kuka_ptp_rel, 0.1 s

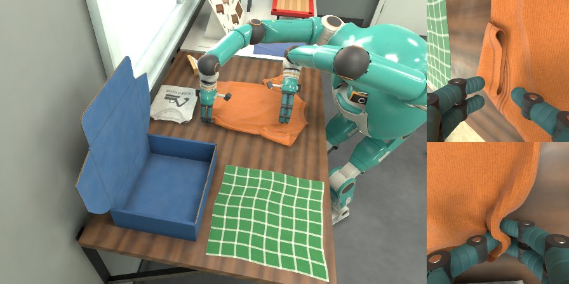R joints 121 47 -79 54 96 -91 -19, 675 -175 15, 0 0 -100, 61 79 0, 0, tips 0 -6 141, 12 9 145, -12 9 144. L joints 149 18 -101 100 -85 102 -23, 446 -13 51, 43 54 -73, -45 -57 -69, 28, tips 0 23 146, 12 -22 146, -12 -22 146. Torso joints 314. Base. Camera 1075 646 825, -32 -62 -72, -89 45 1

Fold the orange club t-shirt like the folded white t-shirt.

L: PTP_REL {A1 -0.62, A2 2.42, A3 0.79, A4 0.56, A5 0.11, A6 -1.27, A7 -1.46}
L: GRIP(31.3)
L: SET_thumb({thumb_x 0.0, thumb_y 1.8, thumb_z 0.8})
L: SET_index({index_x 0.0, index_y -1.5, index_z 0.0})
L: SET_middle({middle_x 0.0, middle_y -1.5, middle_z 0.0})
